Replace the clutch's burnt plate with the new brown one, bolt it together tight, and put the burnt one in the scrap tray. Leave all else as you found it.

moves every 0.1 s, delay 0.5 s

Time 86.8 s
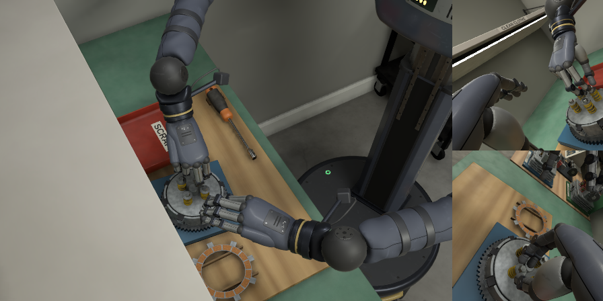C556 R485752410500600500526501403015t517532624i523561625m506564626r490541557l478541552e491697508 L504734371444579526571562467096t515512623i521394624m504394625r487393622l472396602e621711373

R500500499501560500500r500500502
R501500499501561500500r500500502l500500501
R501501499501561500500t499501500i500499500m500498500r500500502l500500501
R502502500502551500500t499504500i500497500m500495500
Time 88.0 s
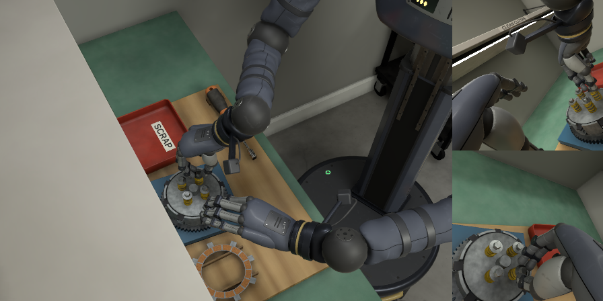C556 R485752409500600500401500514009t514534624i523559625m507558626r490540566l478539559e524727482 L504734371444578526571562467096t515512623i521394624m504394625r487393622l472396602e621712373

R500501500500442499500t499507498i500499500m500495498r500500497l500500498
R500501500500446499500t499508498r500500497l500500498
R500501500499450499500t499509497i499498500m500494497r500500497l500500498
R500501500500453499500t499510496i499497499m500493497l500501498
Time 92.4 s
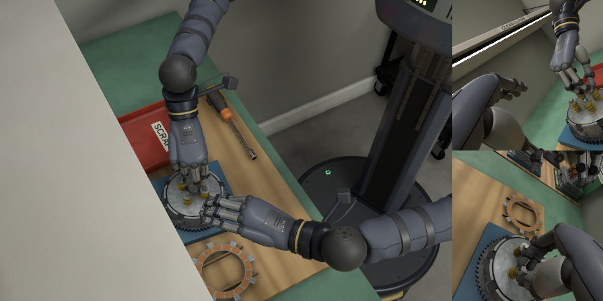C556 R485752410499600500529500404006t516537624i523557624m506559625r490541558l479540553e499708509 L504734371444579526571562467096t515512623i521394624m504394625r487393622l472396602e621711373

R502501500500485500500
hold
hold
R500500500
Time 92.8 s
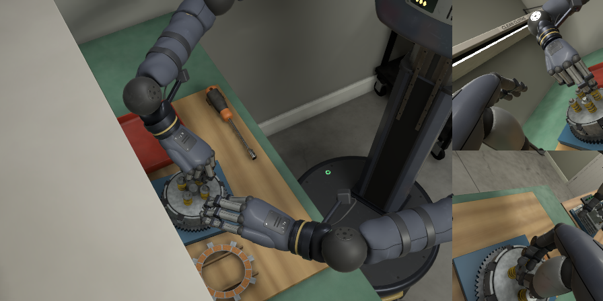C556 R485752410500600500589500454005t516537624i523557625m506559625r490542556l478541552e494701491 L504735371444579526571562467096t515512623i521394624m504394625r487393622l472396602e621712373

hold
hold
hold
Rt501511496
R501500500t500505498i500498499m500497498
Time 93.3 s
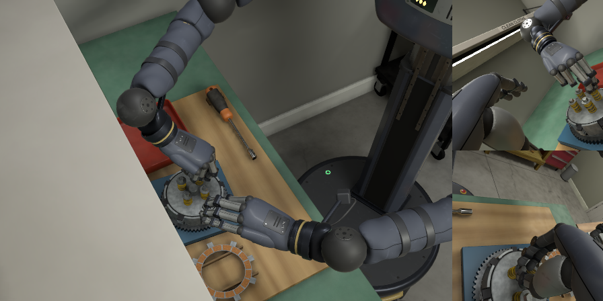C556 R485752409501600499596499472005t516537624i523557625m506559625r489543556l478542551e494699483 L504734371444579526571562467096t515512623i521394624m504394625r487393622l472396602e621712373

R501501500t500499500i500501500m500501500
Rt500499500i500502500m500502500
Rt500497500i500504500m500504500
Rm500504500
Rt500498500
Rt500498500
hold
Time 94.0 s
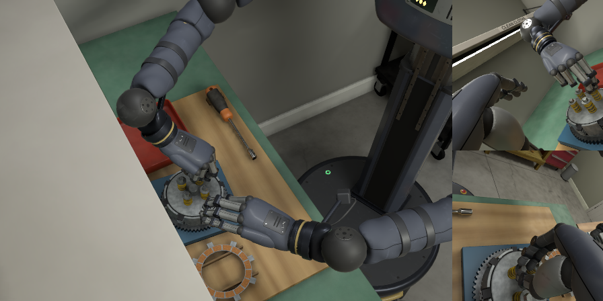C556 R485752409501600500596499471007t516536624i523557624m506559625r489543556l478542551e494699483 L504734371444579526571562467096t515512623i521394624m504394625r487393622l472396602e621712373

R500499500500507500500
R500498500500519500500
R500499501501534501500
R500500501500549501500t500499500r500499502l500499501
R500499501500557500500i500501501r500498506l501498505
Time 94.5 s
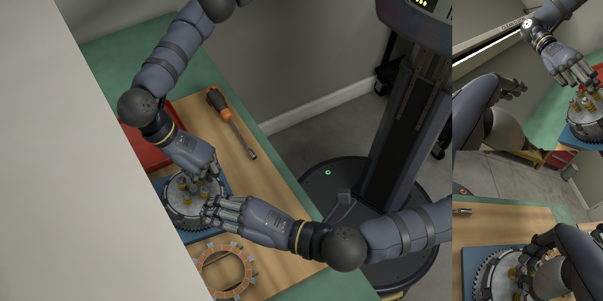C556 R485752409500600500596499472013t516534624i523561624m506563625r489543556l478542551e494699483 L504734371444579526571562467096t515512623i521394624m504394625r487393622l472396602e621712373

R501499501499558500500t499498501r500499504l500499503e515517544
R502499499499557500500r501497504l501499505e530533529
R501500499499555500500r501498504l501499504e535537516
R500500499500555500500
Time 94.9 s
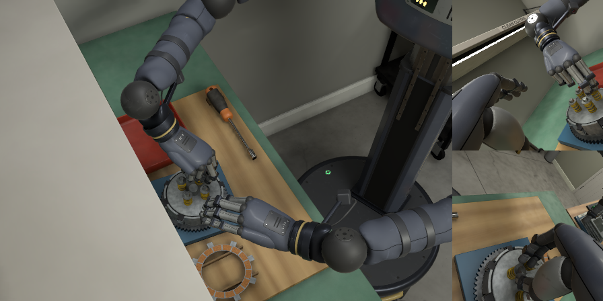C556 R485752409500600501585501447014t516533624i523561624m506563625r489543556l478542551e494702490 L504735371444579526571562467096t515512623i521394624m504394625r487393622l472396602e621712373

R500500500500557501500r500500502l501499502e533530493
R499500500500560501500r500500502
R499500500500562500500l500500501
R500500499501562500500
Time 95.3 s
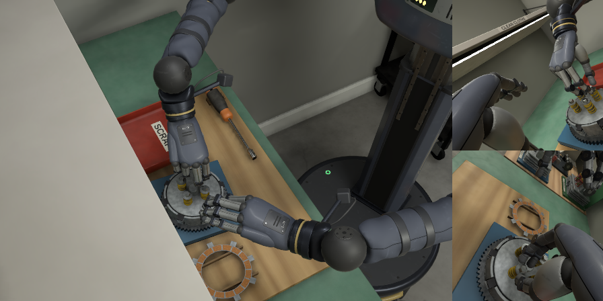C556 R485752410500600501519501402017t515531624i523562625m506563625r490541561l478540555e500710508 L504734371444579526571562467096t515512623i521394624m504394625r487393622l472396602e621712373

R501500499501561500500r499501501
R501500499502557501500t500506500i500495500m500495500
R501502500502546501500
R501503500502528500500t500506500i500494500m500495500e510498471
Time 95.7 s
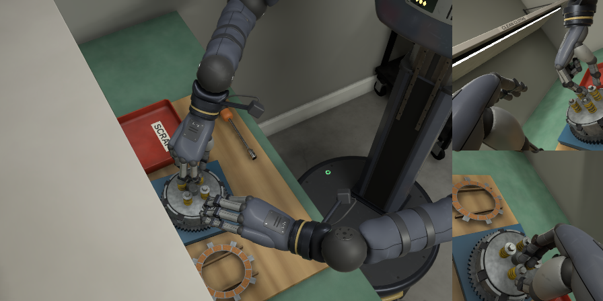C556 R485752410501600500440500420017t515531625i523562625m506563625r491540564l479539559e515723506 L504734371444579526571562467096t515512623i521394624m504394625r487393622l472396602e621712373

R501502500501502500500t501503499i500499499m500499499
R500502500501478500500t502507497i500498498m500498498r500500499l500500499
R499502501501457500500t503512495i499496498m500496497r500500497l501500497
R499502501501444500500t502514495m500495497e471492553
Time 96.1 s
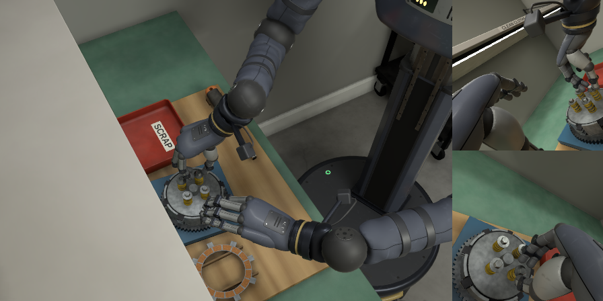C556 R485752410500600499400500494015t515532625i523561626m506562626r490540566l479539560e529731486 L504734371444579526571562467096t515512623i521394624m504394625r487393622l472396602e621712373

R499501500501439500500m500495498r500500497l501501497
R499502500500438500500t501512496i499496499r500500497l501500497
R499502500500438499500m500494497l500500498
R500502500500439500500r500500497l500500498
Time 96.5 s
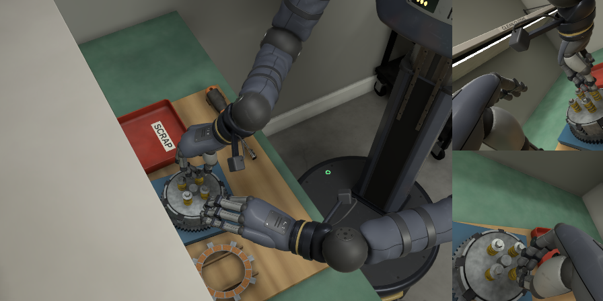C556 R485752409500600499400500504007t514535624i523557625m506559625r490540566l479539559e531731483 L504734371444578526571562467096t515512623i521394624m504394625r487393622l472396602e621712373

R499502500500442500500
R499502500500445500500r500501497l500501498
R499502500500446500500
R499502500500445500500
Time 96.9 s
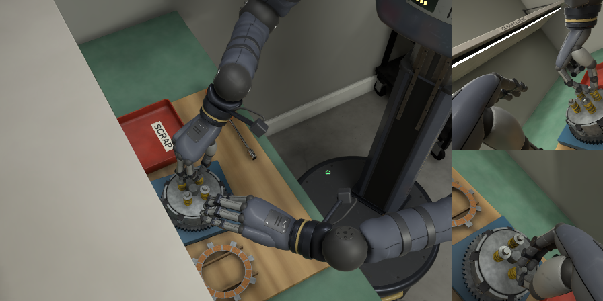C556 R485752410500600500431500428005t516537624i523556624m506559625r490540562l479540556e517725503 L504734371444578526571562467096t515512623i521394624m504394625r487393622l472396602e621712373

R499502500500442500500t500512496r500501498l500501498
R500502500500440500500t500511497r500501499l500501499
R500502499500448500500t500505499i500498499m500497499
R500502499500460499500t500499500i500501500m500501500r500499501l500499501
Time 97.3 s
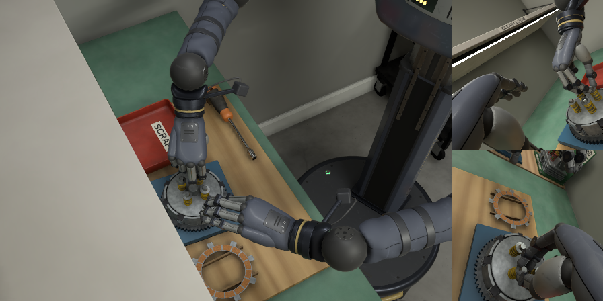C556 R485752410500600500507500400005t516537624i523556625m506559625r490540559l479540553e502712509 L504734371444579526571562467096t515512623i521394624m504394625r487393622l472396602e621712373

R500500500500484500500t500498500i500502500m500502500
R500499500500509500500t500496500i500503500m500503500
R500499500500533500500
R500499501500550500500
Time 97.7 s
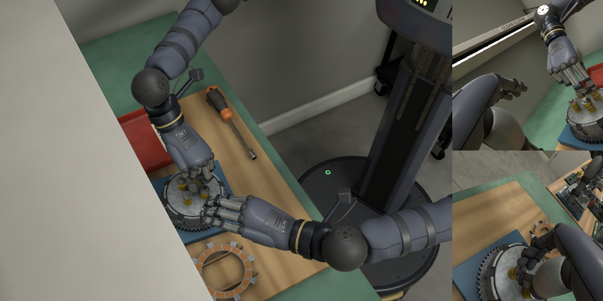C556 R485752410500600500578500437005t516537624i523556625m506559625r490541557l478541551e496705493 L504734371444579526571562467096t515512623i521394624m504394625r487393622l472396602e621712373

R501499501500558500500t499499500i500502500m500501500r500500502l501500502
R502499500499558500500t499499500l500500503e518520542
R501500499499557500500t499498500i500502501l500500503e531531527
R500500499500556500500i500502501r500500504l500500503e534532515
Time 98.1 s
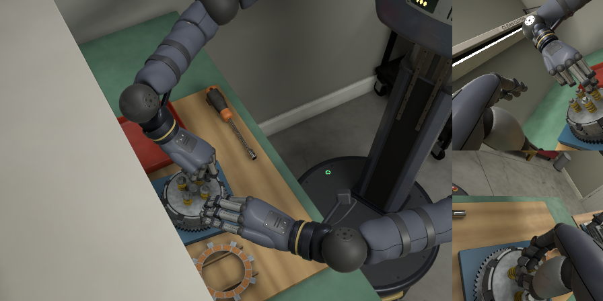C556 R485752409500600500591500459009t516535624i523558624m506561625r490540558l478540552e495703486 L504735371444579526571562467096t515512623i521394624m504394625r487393622l472396602e621712373

R500500500500557500500
R500500500500559501500e536530490
R500500500500560501500r500500502l500500502
R500500499501561500500t500499501r500500502
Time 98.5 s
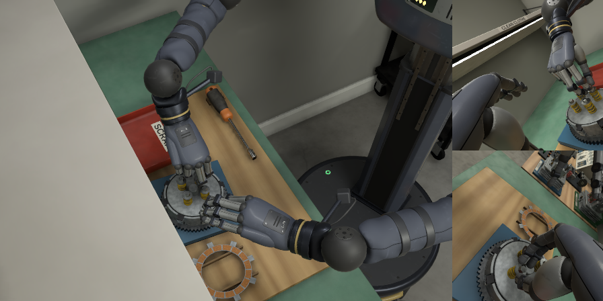C556 R485752410500600501536501407013t516533624i523561624m506563625r490540559l478540554e500710505 L504734371444579526571562467096t515512623i521394624m504394625r487393622l472396602e621712373

R501501499501562500500r500500502
R501500499501562500500r500500502l501499501e531512445
R501501499502555500500t500506500i500495500m500495500l501499501e520502449
R501502499502543501500
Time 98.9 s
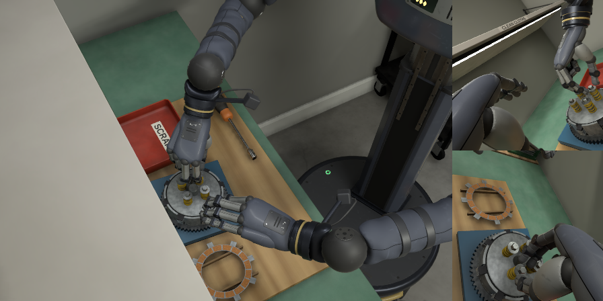C556 R485752410500600500455500411016t515531624i523562625m506563625r490540563l478540557e514722507 L504734371444579526571562467096t515512623i521394624m504394625r487393622l472396602e621712373

R501503500502523501500t500506500i500495500m500495500
R501502500501497500500t501504498i500499499m500500499
R500502500501473499500t502508497i500498499m500498498r500500498l500500499
R499502500501453499500t502509497m500497498r500500497l500500497e478498545
